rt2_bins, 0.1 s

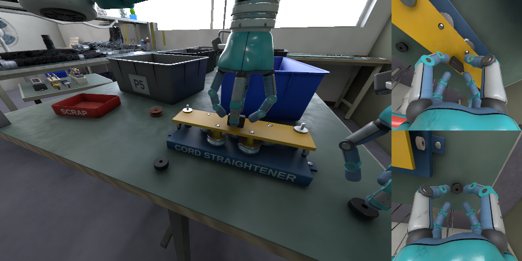R 350 -141 52, 0 1 -100, -58 -81 -1, 39, tips 0 -26 123, 26 0 123, 0 26 123, -26 0 123. L 418 52 90, -1 -1 -100, 100 -1 -1, 40, tips 0 26 123, 27 0 123, 0 -27 123, -27 0 123. Base. Head 22 32. Camera 161 33 208, 78 31 -54, 37 -93 0

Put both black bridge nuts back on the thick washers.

0 128 128 128 128 128 128 177 128 128 128 128 128 128 128 128 128 128 128 128 122 134 132 128 128 139 173 128 128 128 128 128 128 128 128 128 128 128 128 128 128 128 128 128
